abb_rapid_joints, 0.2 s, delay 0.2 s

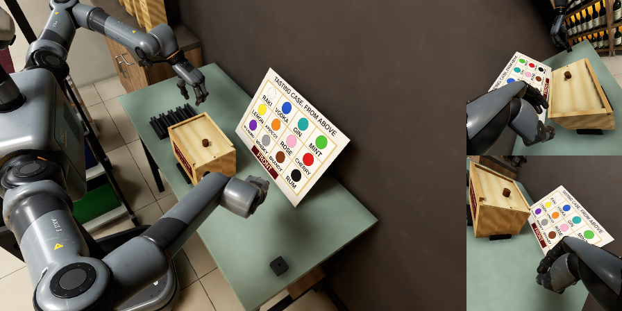R joints 80 94 -93 122 97 -31 -7, 541 -249 157, 2 0 -100, 68 73 1, 2, tips 17 36 123, 24 50 124, 6 58 125, -14 43 56. L joints 48 94 -47 135 91 -47 7, 491 181 221, 0 -1 -100, -65 76 -1, 35, tips 16 -21 123, 26 -73 124, 6 -72 124, -13 -40 66. Torso joints 654. Base. Camera 347 -656 911, 21 60 -77, 94 -34 -1
T_ROB_R: MoveAbsJ [80.0,93.7,-93.0,122.1,97.5,-30.6,-6.5], vmax, fine, tool0;
T_ROB_R: g_MoveTo 1.8;
T_ROB_R: Set_thumb [16.8,36.0,123.1];
T_ROB_R: Set_index [23.8,50.4,123.6];
T_ROB_R: Set_middle [5.6,58.2,125.1];
T_ROB_R: Set_ring [-13.5,42.6,56.4];
T_ROB_L: MoveAbsJ [48.0,93.8,-46.5,135.0,91.0,-46.6,6.9], vmax, fine, tool0;
T_ROB_L: g_MoveTo 34.5;
T_ROB_L: Set_thumb [16.4,-21.3,123.1];
T_ROB_L: Set_index [25.9,-72.6,124.3];
T_ROB_L: Set_middle [5.6,-72.1,124.3];
T_ROB_L: Set_ring [-13.1,-40.1,66.5];
Set_torso [653.8];
Set_base [0.0,0.0,0.0];

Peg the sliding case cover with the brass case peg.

T_ROB_R: MoveAbsJ [85.2,88.7,-93.8,131.6,78.1,-32.8,20.8], vmax, fine, tool0;
T_ROB_R: g_MoveTo 0.0;
T_ROB_R: Set_thumb [17.8,49.7,118.2];
T_ROB_R: Set_index [23.9,47.4,122.4];
T_ROB_R: Set_middle [5.6,48.2,120.8];
T_ROB_R: Set_ring [-13.4,42.6,56.3];
T_ROB_L: MoveAbsJ [42.9,108.4,-44.7,131.7,103.9,-39.6,-2.4], vmax, fine, tool0;
T_ROB_L: Set_thumb [16.5,-21.4,123.1];
T_ROB_L: Set_index [26.0,-73.0,124.2];
T_ROB_L: Set_middle [5.6,-72.0,124.4];
T_ROB_L: Set_ring [-13.1,-39.8,66.4];
